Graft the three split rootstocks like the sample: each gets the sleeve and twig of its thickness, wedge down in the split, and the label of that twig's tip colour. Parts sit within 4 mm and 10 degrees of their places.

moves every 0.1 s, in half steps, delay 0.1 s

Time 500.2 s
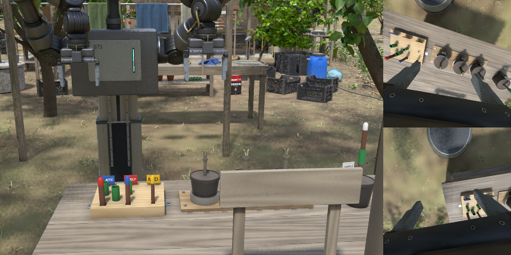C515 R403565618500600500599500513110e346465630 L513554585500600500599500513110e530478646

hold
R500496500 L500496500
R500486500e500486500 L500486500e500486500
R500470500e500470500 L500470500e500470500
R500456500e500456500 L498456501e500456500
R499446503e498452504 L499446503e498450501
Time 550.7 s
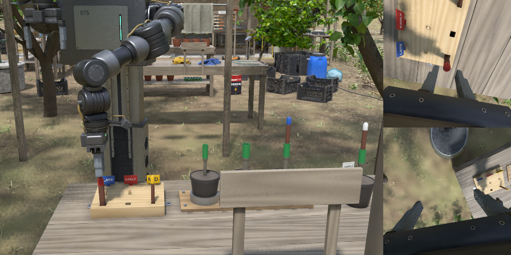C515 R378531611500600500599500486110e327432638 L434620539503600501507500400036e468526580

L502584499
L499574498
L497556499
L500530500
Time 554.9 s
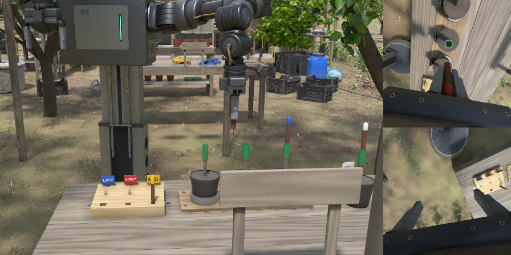C515 R378531611500600500599500486110e327432637 L536580560500600500506500400017e556493614

L531538506
L508526502
L500512500498500501500
hold
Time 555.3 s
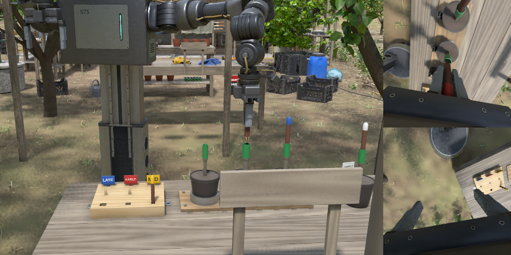C515 R378532611500600500599500486110e327431637 L545587562500600501506501400017e558497617

hold
hold
hold
hold
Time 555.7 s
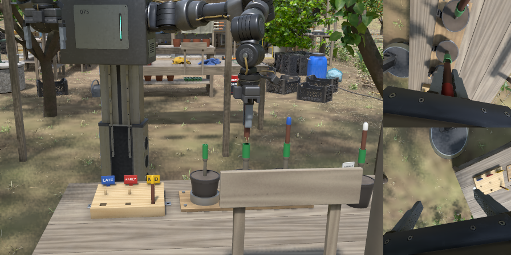C515 R378531611500600500599500486110e327431637 L545587562499600500506500400017e559497617

L501502497
L501504497
L500506500
L501510502
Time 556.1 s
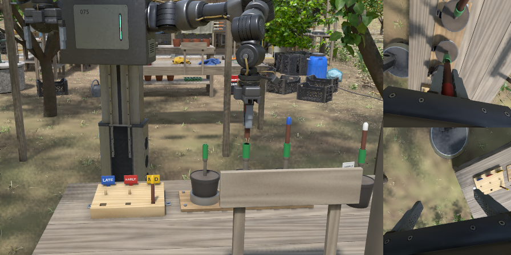C515 R378531611500600500599500486110e327431637 L545587562499600500506500400017e558497617

L500512500
L500512500
L497510499
L498510501
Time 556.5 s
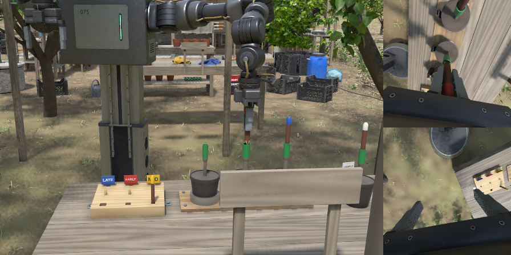C515 R378531611500600500599500486110e327431637 L545590562499600500506500400017e558498617

L500510500
L501510502
L500512500
L500512500
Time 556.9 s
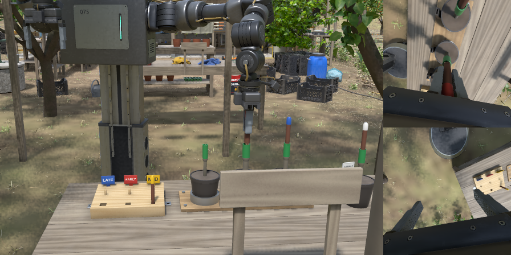C515 R378531611500600500599500486110e327431637 L545592562500600500506500400017e558499616

L500510500
L498510501
L498510501
L500512500
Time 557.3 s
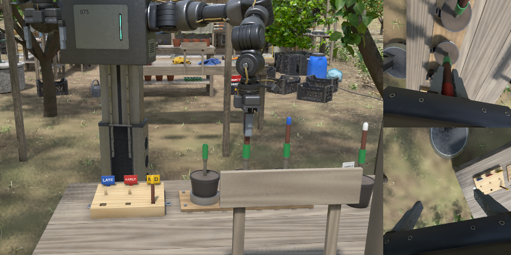C515 R378531611500600500599500486110e327431637 L545594562500600500506500400017e558500616

L500512500
L500512500
L500510500
L500510500
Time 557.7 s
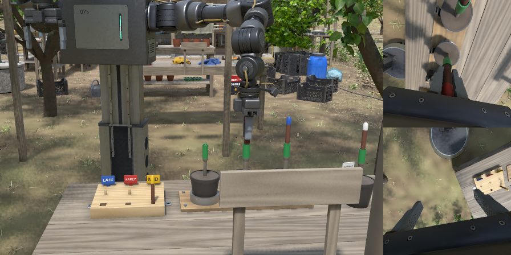C515 R378531611500600500599500486110e327431637 L545597562499600500506500400017e557501615

L498506501
L500500500
hold
L500500500
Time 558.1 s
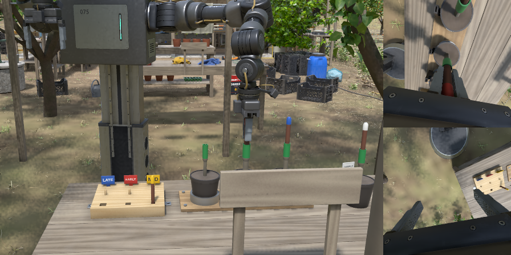C515 R378531611500600500599500486110e327431637 L545597562500600500506500400017e557502615

hold
hold
hold
L500500500500500500519
hold
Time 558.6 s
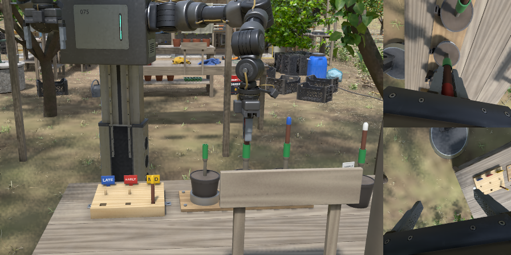C515 R378531611500600500599500486110e327431637 L545597562500600500506500400018e557501615

hold
hold
hold
hold
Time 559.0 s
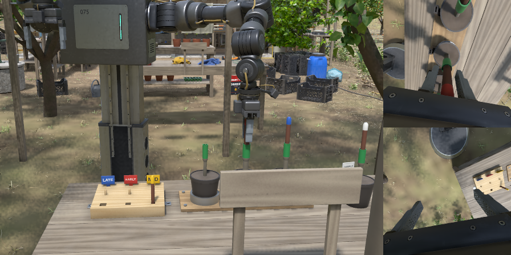C515 R378531611500600500599500486110e327431637 L545597562500600500506500400036e557501615

hold
hold
hold
hold
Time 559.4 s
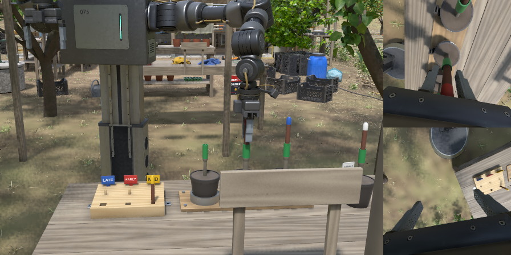C515 R378531611500600500599500486110e327431637 L545597562500600500506500400036e557501615

hold
hold
hold
L476494500
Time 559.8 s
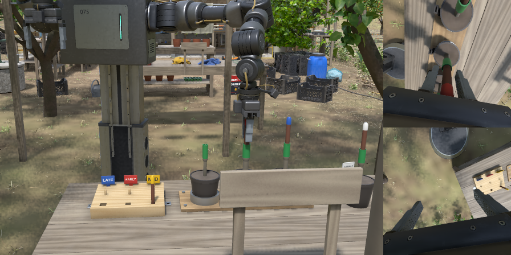C515 R378531611500600500599500486110e327431637 L545597562500600500506500400036e557501615

L447490497
L414488491
L396492486500500500493
L383496481
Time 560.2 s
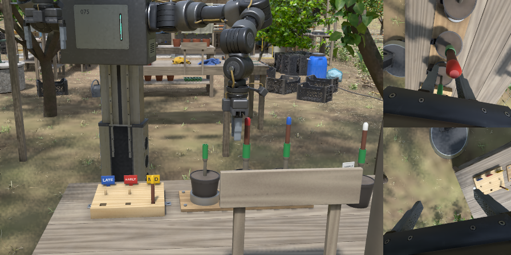C515 R378531611500600500599500486110e327431637 L530595560500600500506500400036e553501610

L384502475499498498500e442494440
L383510471
L387514466498500501500
L386520464
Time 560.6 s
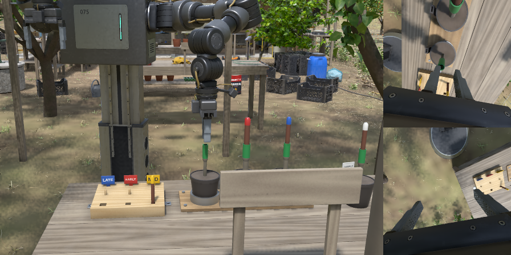C515 R378531611500600500599500486110e327431637 L507597554500600499507499400029e541501598

L389522462498500501500
L389528462
L392534462
L401550466e404530455
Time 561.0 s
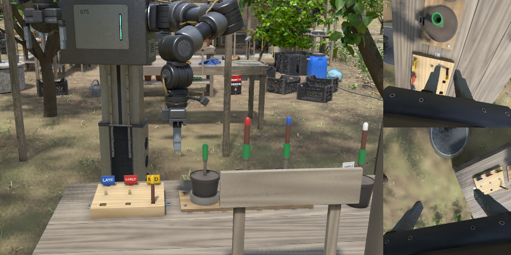C515 R378531611500600500599500486110e327431637 L485603547500600499507499400029e523506587

L415560468497500499500e411536466
L442566479
L469560490
L489538495
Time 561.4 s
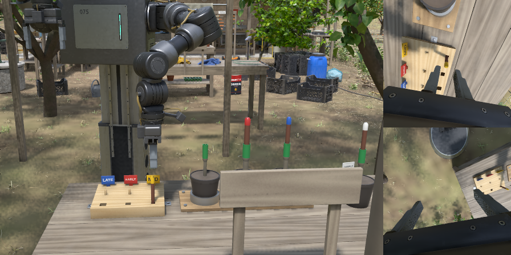C515 R378532611500600500599500486110e327431637 L472615542501600498507498400029e508514582

L497514499
hold
hold
hold
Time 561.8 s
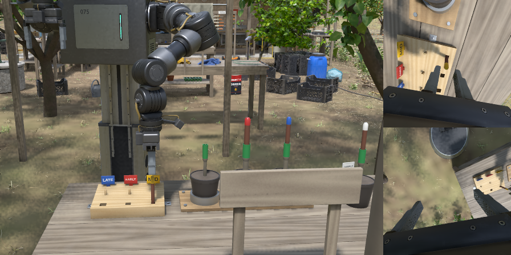C515 R378531611500600500599500486110e327431637 L472617542500600497507497400029e508515581

hold
L502526499
L502554499
L501578502
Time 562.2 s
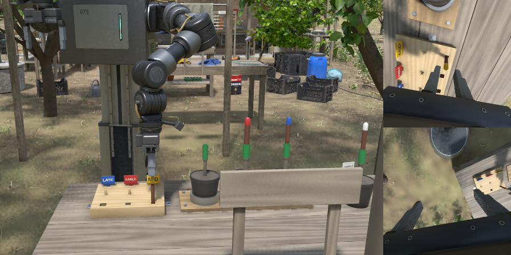C515 R378531611500600500599500486110e327431637 L472622542500600498507498400029e506519582

L500584500
L500576500
L500556500
L500530500
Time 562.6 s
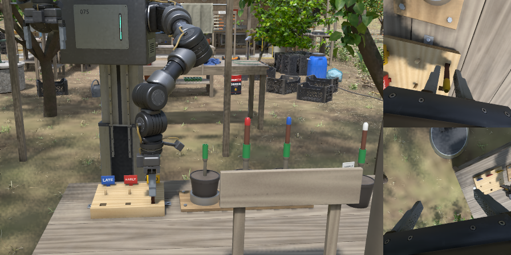C515 R378531611500600500599500486110e327431637 L472635542500600498507498400029e502528582

hold
hold
L498498501500500500480
hold
